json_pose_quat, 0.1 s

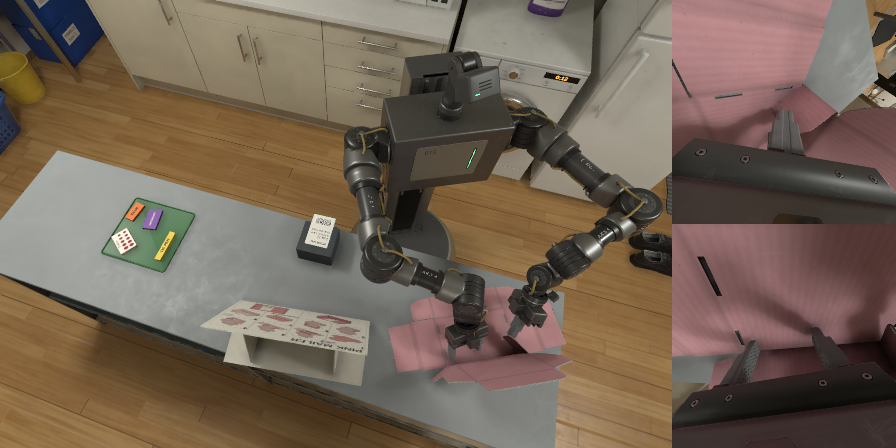R 656 -33 18, 39 9 -91, -23 97 0, 74. L 630 110 50, 51 -32 -80, 84 1 54, 0. Base. Camera 840 -419 1261, -47 4 -88, 13 99 -2
{"right": {"position": [0.656, -0.033, 0.018], "rotation": [0.205, -0.111, 0.972, 0.024], "gripper": 0.074}, "left": {"position": [0.630, 0.110, 0.050], "rotation": [0.306, 0.697, 0.642, 0.085], "gripper": 0.000}, "base": [0.000, 0.000, 0.000]}

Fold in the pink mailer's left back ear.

{"right": {"position": [0.655, -0.033, 0.004], "rotation": [0.199, -0.111, 0.973, 0.023]}, "left": {"position": [0.615, 0.125, 0.085], "rotation": [0.283, 0.701, 0.653, 0.047]}}
